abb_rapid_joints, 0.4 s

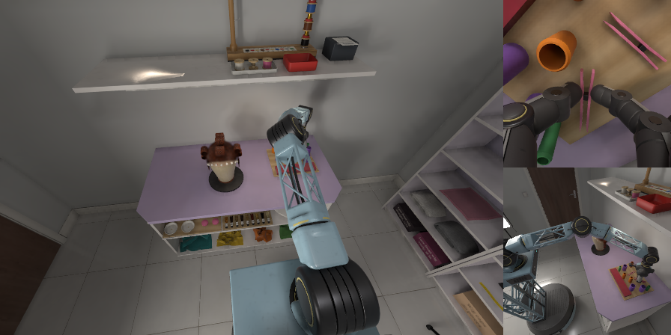R joints -1 79 -46 50 -130 -67 97, 921 -259 57, -1 -1 -100, 69 72 -1, 9, tips 0 -18 176, 30 112 168, 0 14 177, -30 110 169. Torso joints 549. Base. Camera 18 191 938, 66 -10 -74, -15 -99 0
MoveAbsJ [-0.6,79.1,-46.2,50.2,-130.1,-66.7,97.2], vmax, fine, tool0;
g_MoveTo 8.6;
Set_thumb [0.0,-17.9,175.6];
Set_index [30.3,111.8,167.6];
Set_middle [0.0,14.0,177.3];
Set_ring [-30.3,109.6,169.1];
Set_torso [548.8];
Set_base [0.0,0.0,0.0];

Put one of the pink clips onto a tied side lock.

MoveAbsJ [-0.1,69.0,-38.5,63.5,-127.1,-62.1,79.4], vmax, fine, tool0;
g_MoveTo 0.0;
Set_thumb [0.0,-15.7,175.1];
Set_index [30.3,115.5,164.8];
Set_middle [0.0,10.5,176.2];
Set_ring [-30.3,116.1,164.0];
